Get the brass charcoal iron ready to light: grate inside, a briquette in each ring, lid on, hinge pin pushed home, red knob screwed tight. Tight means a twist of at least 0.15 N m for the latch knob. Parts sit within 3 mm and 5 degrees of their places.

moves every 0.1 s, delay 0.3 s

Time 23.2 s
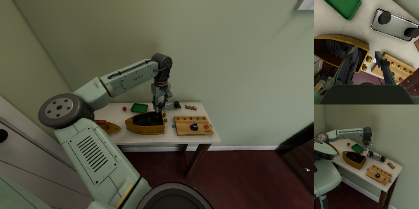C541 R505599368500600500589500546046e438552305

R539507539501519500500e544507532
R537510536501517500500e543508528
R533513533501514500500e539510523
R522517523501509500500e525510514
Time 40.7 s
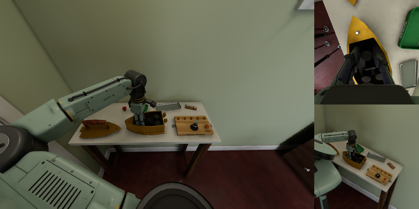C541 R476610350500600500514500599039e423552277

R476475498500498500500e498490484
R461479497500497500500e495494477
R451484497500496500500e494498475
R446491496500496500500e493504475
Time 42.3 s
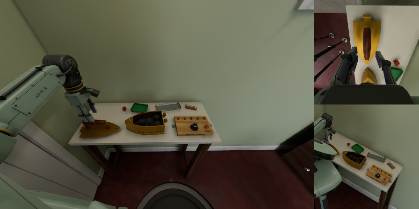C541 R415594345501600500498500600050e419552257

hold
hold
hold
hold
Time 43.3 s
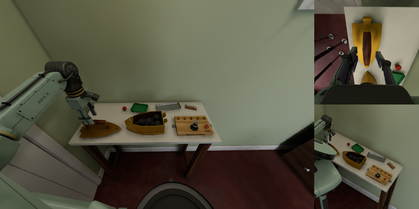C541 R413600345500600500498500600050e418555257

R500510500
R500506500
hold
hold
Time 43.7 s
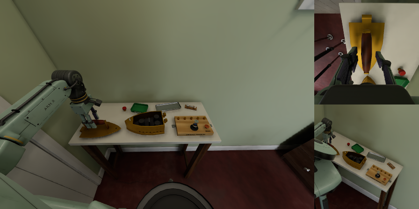C541 R413608346500600500498500600050e417559256

R500500500500500500465
hold
hold
hold
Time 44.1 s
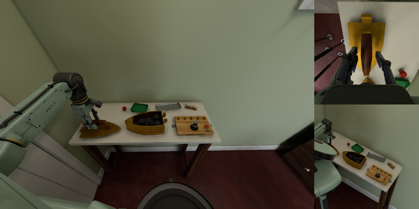C541 R413609346500600500498500600050e417559256

hold
hold
hold
hold
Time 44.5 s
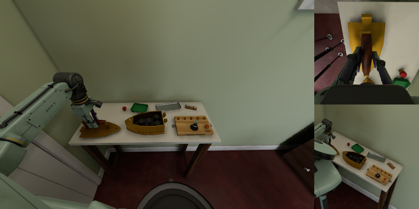C541 R413609346500600500498500600029e417560256

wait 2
R500494500500502500500
R501488500500506500500
R503477501500514500500
R507468501500522500500
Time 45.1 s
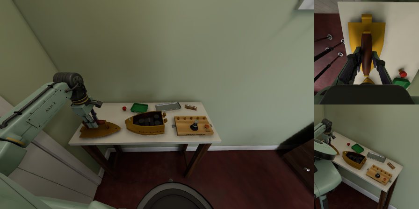C541 R413609346500600500498500600028e417560256

R513464502500529500500e504486505
R520465503501534500500e504486506
R525472504500535500500e503491508
R528478504500535500500e503492509
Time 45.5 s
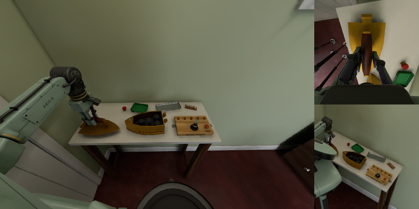C541 R414602346500600500516500599028e417557257

R529483505500536500500e506483506
R529485504500535500500e506484506
R529486504500535500500e504491509
R529488505500535500500e502499511
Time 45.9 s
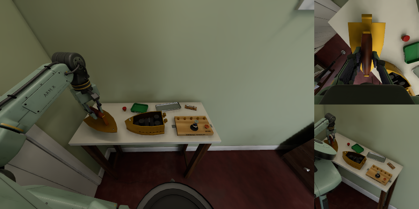C541 R422592347500600500556500583028e419554260

R529490505500535500500e502501512
R530490504500536500500e502502514
R530490504500536500500e503499514
R529490505500535500500e506489510
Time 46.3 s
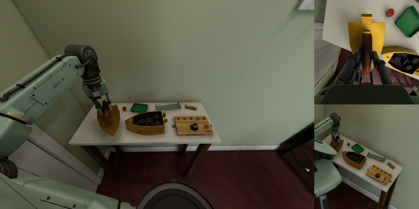C541 R436587349500600500592500540028e420550263

R529491505500535500500e506489510
R529491504500535500500e505495513
R530492504500535499500e504502517
R531493505500536499500e504505519
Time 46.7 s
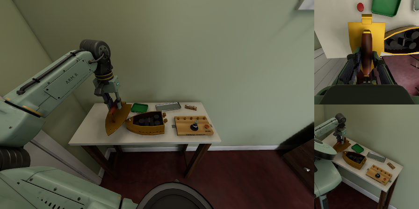C541 R448584351500600500599500489028e422549269

R533493505500536500500e506501520
R532493505500535500500e509490515
R534493505500535500500e510489516
R536494505501535500500e510495520
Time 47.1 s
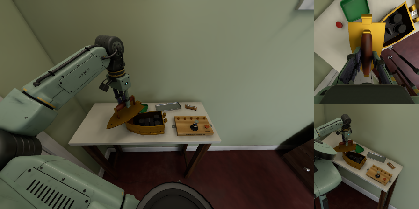C541 R459581353500600500585500447028e424548276

R538497505501534500500e510502524
R535501505500530500500e510505524
R526506504500521500500e507507519
R516510503500511499500e503507511
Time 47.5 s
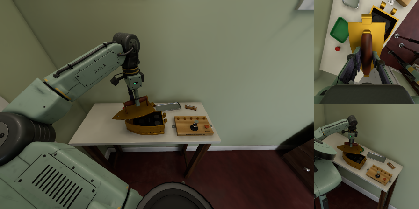C541 R474580356500600500543500410028e427546283

R507509501e500506504
R501505500e499504501
Re499501499
hold
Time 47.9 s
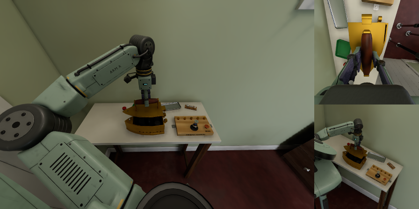C541 R485583357500600500513500401028e430549291

hold
hold
hold
hold
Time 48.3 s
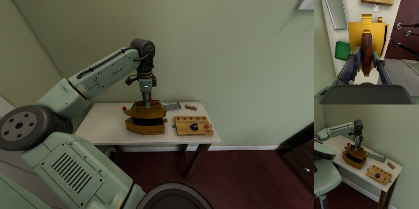C541 R486584357501600500512500401028e430550291

hold
hold
hold
R500497499
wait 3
R501498494
R502500489500500501500
R502501486
R502501487
R501501491
R500501495
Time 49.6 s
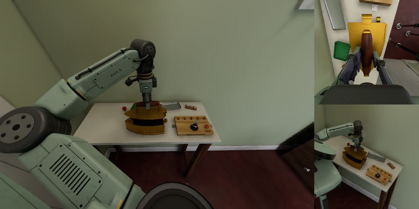C541 R486585355500600500512500401028e429550290

R500501498
R500502499
R500502499e500499499
R500502500e500499499
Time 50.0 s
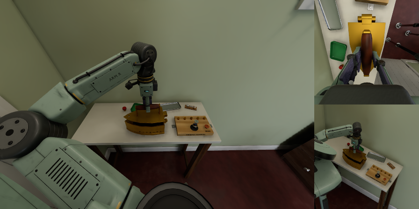C541 R487586352500600500512500401028e428551288

R500501500
R500501500
R500502499
R500503499
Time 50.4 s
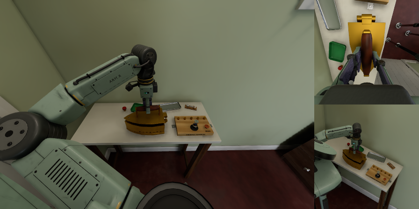C541 R487588351500600500512500401028e427551287

R500505499
R500505500
R500505500
R500503500
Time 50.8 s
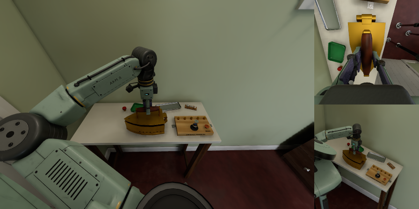C541 R487590351500600500512500401028e427552287

hold
hold
R500501500500500500516
hold
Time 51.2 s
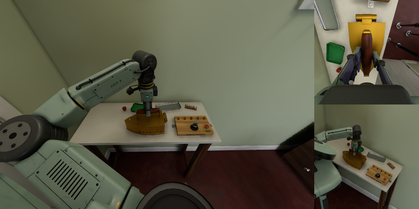C541 R487593351500600500512500401028e427554288

hold
hold
hold
hold
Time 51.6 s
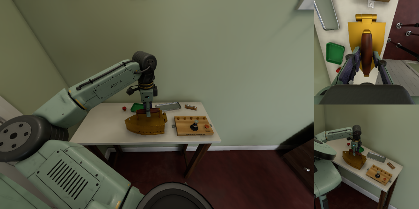C541 R487593351500600500512500401037e426554288

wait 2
R500494500e501494499
R500486500e503490500
R501473501e506485502
R506467504500500500486e510483507
R521472514e518481520
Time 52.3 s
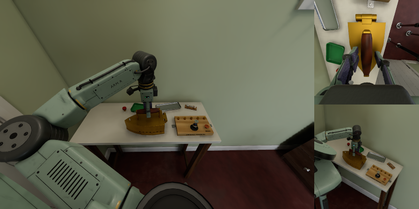C541 R487593351500600500512500401045e427554288

R536485524500501500500e527484534
R545500530500503500500e531492541
R547510532500506500500e533498542
R548515532500508500500e534504542
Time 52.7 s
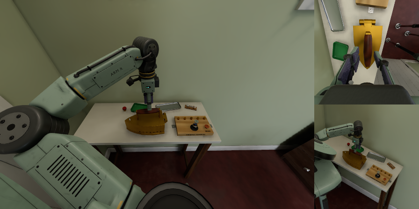C541 R490581354500600500512500401037e431547291

R547518532500510500500e535506539
R547520531501511500500e536509536
R547521532501512499500e538512535
R545521531501512499500e538512531
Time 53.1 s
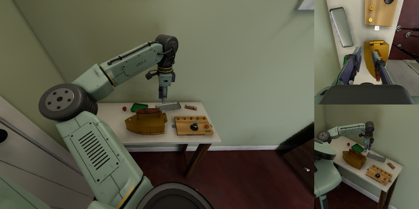C541 R509583367499600499505499400031e444545308

R545523531501512500500e541512529
R546526530501512500500e543514527
R544527529501511500500e542516523
R539531527501510499500e539518520
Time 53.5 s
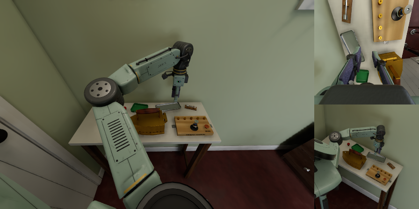C541 R527591379500600499489499401031e460549323

R533533523501508499500
R521531515501506500500
R510526508
R503518503
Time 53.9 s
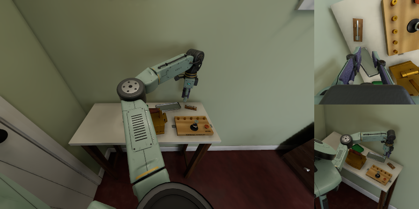C541 R545602391500600499474499403031e478555333

R500510500501500499500
R500504500
hold
hold
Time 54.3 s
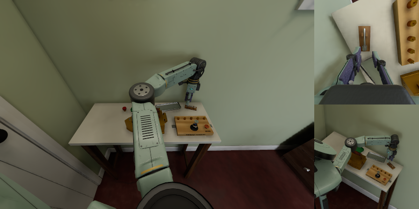C541 R551613395499600499469499405031e484561336

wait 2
R500505503
R501511505
R501517504
R501519502e500507501
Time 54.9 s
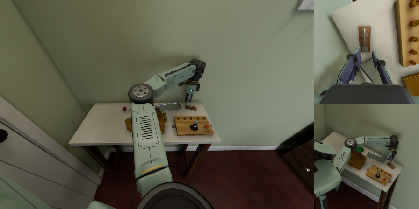C541 R551614395500600500469500405031e483562336

R500514500e500503501
R500508500
hold
R500501500
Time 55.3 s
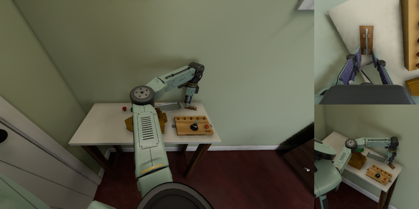C541 R551619397500600500469500405031e484565337

hold
R500500500500500500477
hold
hold
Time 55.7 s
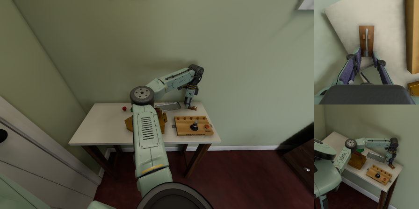C541 R551622397500600500469500405031e484565337

hold
hold
hold
hold
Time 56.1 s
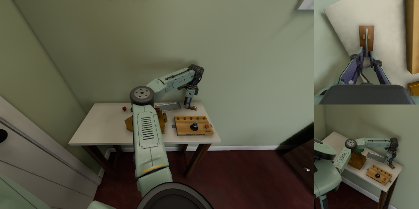C541 R551622397500600500469500405015e484565337

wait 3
R500494500
R500486500500498500500
R499474498500492500500
R497465495500484500500
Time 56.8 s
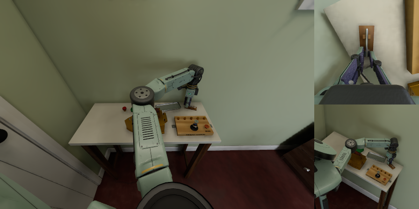C541 R551622397500600500469500405014e484565337

R492459487500476500500e491475493
R487458479500471500500e483471489
R482466469499469500500
R479476463499467500500
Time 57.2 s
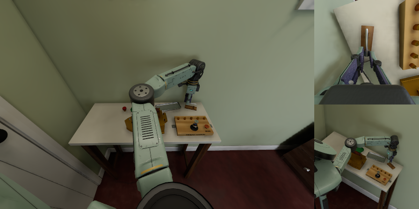C541 R551612396500600500479500402014e484561336

R476486459499466500500e462484479
R476491458499466500500e464483477
R476495458499466500500e465486476
R477498459499466500500e467487475
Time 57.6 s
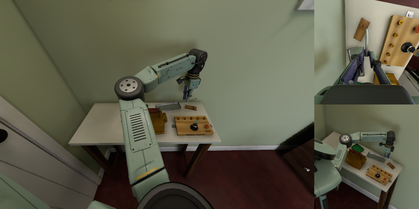C541 R544598385500600501522501403014e473552330

R476501460498467500500
R476501458498466500500e468501476
R476502458499466500500e467504474
R476504458499467500500e468497469
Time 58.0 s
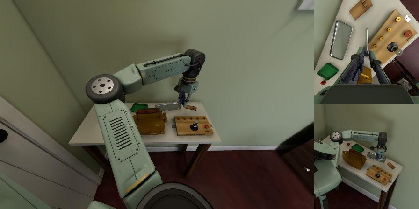C541 R535596368500600501565501424014e458545320

R474505456499467500500e468501468
R474507455499468500500e468509469
R475511457499470500500
R477514460499474500500
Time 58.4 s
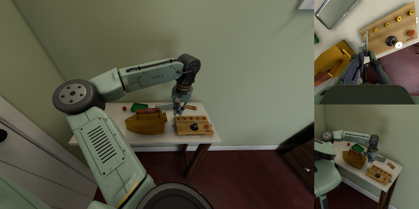C541 R525596351500600501593501463014e445544309

R483516470499482500500
R490517483499491500500
R496514493499497500500
R499509498
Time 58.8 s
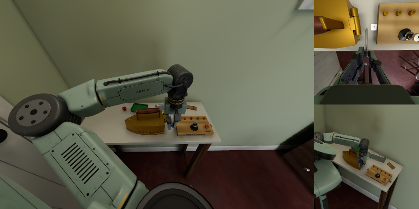C541 R515600333499600501600500504014e433546295

hold
hold
hold
hold
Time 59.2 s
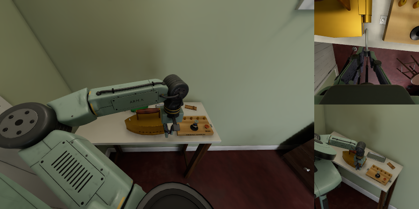C541 R512606328500600500599501512014e430548291

R500500500
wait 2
R500500502
R500501504
R500501506501501500500
R499500506
R499499505
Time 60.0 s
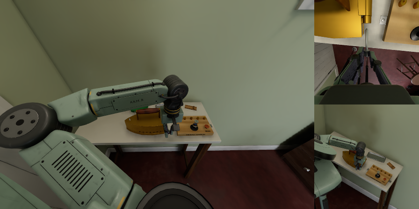C541 R512606329500600500599500512014e430548291

R499500505500500498500
R499501504501500492500e490512489
R498500503501500486500
R498499502502500485500
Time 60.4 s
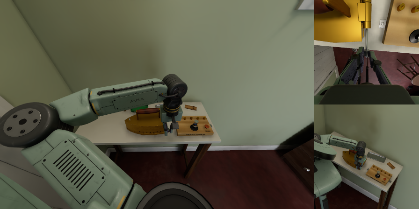C541 R512606331500600501599500511014e431549292

R499499503501500491500
R500500503500500502500
R502500503499500513500
R503500504499500519500
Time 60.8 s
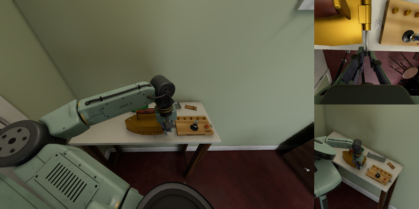C541 R512606332517599502598483511014e425557286

R503500504499500520500
R502500504499500518500e529477530
R501500504499501515500e523492528
R500499505500501503500e503510511
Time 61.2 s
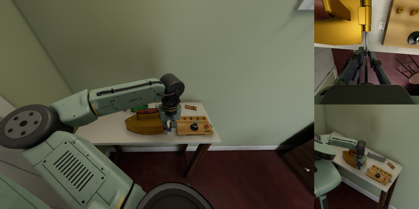C541 R512607333499600499599501511014e430550292

R499500505502501489500e482523488
R498500504503500481500e470531474
R498499504503500481500e472534474
R498499504503500485500e480529479
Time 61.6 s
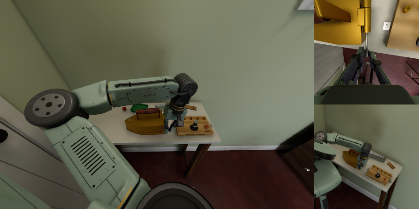C541 R512607334487599498598513511014e438546302

R499499505503500490500e488518486
R500500505501500502500
R501500505500500512500
R501500504500500511500
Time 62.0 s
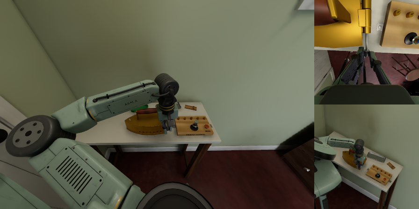C541 R512606334511599501599489511014e427559292

hold
R500499503501500501500
hold
hold
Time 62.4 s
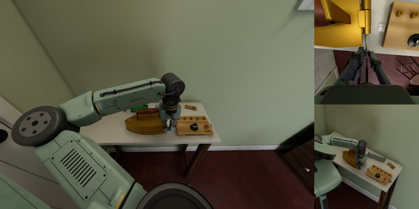C541 R512607335500600500599500511014e430554295

R500500500500500500500
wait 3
R500500500500500500510
hold
hold
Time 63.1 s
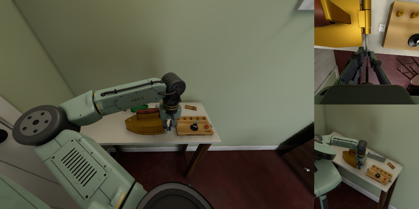C541 R512607334500600499599500511014e431554296

hold
hold
hold
R500494502501500500500
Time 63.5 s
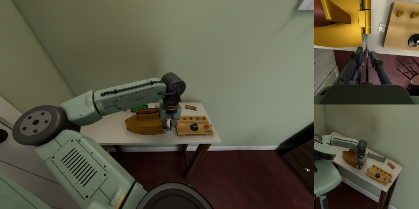C541 R512607334500600499599500511024e431554296

R500486503501501500500
R500477502500508500500
R500473500500517500540
R500472501500526500540
R500473501500533500540e504498505
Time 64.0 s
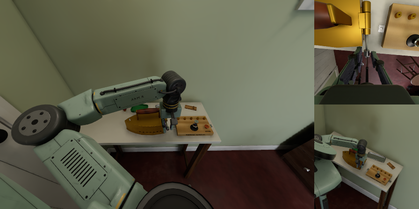C541 R512604335500600500599500511025e431553295

R500474502500536500540e505488500
R500475503500537500540e505488501
R501477506500537500540e507488503
R501481509500537500540e507491505
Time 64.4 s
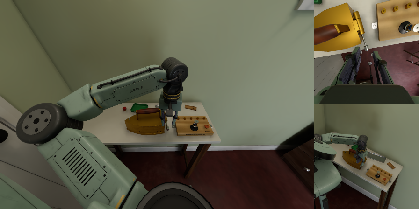C541 R512593335500600500597500477039e432553297

R502492514500537501540e506499509
R502505517500536501540e506501509
R502517518500536500537e504509510
R502523516500535500500e501509507
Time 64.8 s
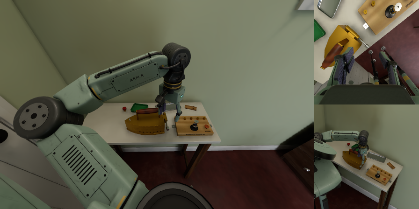C541 R512583338500600500573500431074e435548298

R502530514501528500500e500508505
R502536512501518500500e499511504
R501535508501509500500e498515504
R500528504e498514503
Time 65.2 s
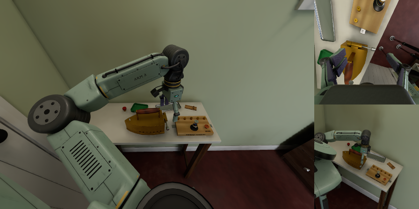C541 R513588345500600499530499405109e437550302

R500517502
R500509501500500500500
R500503500
hold
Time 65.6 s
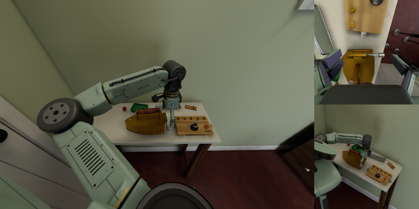C541 R513602348500600500513500401120e436555304

hold
hold
hold
hold
